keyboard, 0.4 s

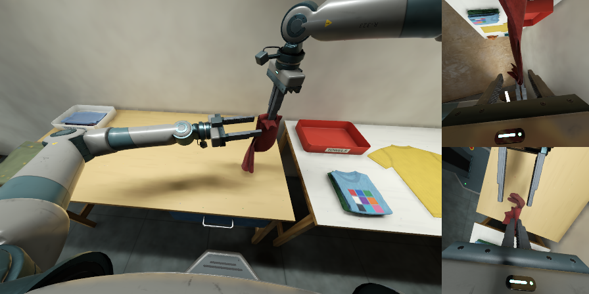R 182 321 440, 0 100 1, -16 -1 99, 6. L 124 354 422, 99 0 16, -16 0 99, 70. Base. Head 5 48. Camera 1473, 0 75 67, 100 0 0

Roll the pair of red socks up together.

R> a24 s4 x2
